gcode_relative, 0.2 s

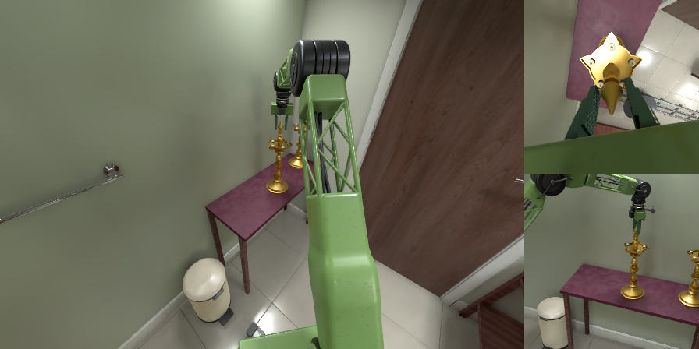R 984 -68 1113, 0 0 -100, -26 -96 0, 41. Base. Head -9 35. Camera 27 182 1504, 81 -12 -58, -15 -99 0

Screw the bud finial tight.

G91 G1 X0.0 Y0.0 Z-0.7 A0.0 B0.1 C18.1 S40.5
